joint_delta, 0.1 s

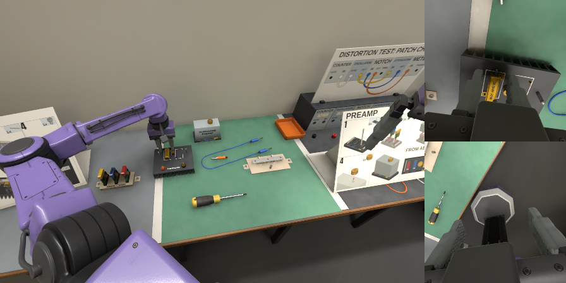R joints 146 23 59 83 101 117 -172, 477 -107 385, 0 0 -100, 0 -100 0, 94. L joints 144 96 31 104 -64 -104 90, 418 503 64, 1 1 -100, 72 -69 0, 38. Torso joints 727. Base. Head 36 46. Camera 116 48 623, 56 41 -72, 59 -81 0

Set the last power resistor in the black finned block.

R499499500499500500500500 L513467526453546466518500 B500500500
